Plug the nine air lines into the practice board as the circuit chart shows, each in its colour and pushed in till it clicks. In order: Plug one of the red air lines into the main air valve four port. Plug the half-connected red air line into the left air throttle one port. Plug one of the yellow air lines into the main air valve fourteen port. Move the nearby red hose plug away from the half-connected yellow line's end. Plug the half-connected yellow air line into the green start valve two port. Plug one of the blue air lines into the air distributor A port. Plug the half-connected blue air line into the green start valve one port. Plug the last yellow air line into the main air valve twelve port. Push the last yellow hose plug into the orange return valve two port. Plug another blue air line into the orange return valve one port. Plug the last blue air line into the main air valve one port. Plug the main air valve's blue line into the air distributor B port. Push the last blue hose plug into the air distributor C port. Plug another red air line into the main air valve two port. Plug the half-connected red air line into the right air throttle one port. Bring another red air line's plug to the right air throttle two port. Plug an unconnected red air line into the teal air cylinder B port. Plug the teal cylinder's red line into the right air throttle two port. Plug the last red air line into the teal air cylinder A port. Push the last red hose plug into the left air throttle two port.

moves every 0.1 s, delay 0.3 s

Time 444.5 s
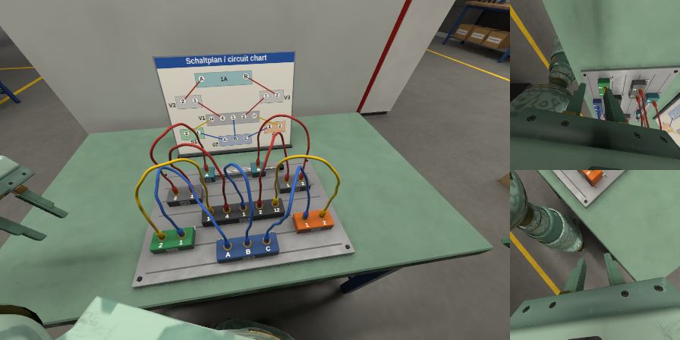C547 R608581278461591515536500593034e635537197 L405581288541591492519500598034e372503227 E512547

L500499500
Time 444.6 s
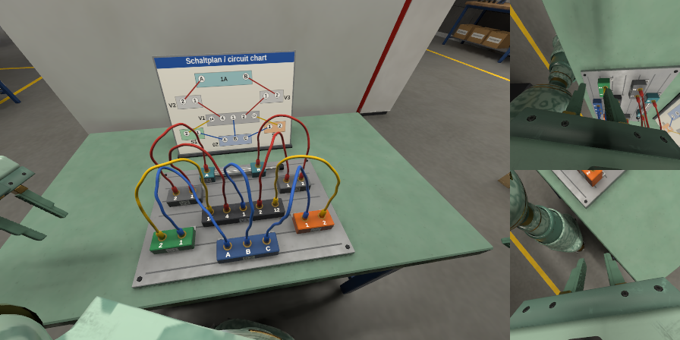C547 R608581278461591515536500593034e635537197 L405581288541591492519500598034e372503227 E512547

done
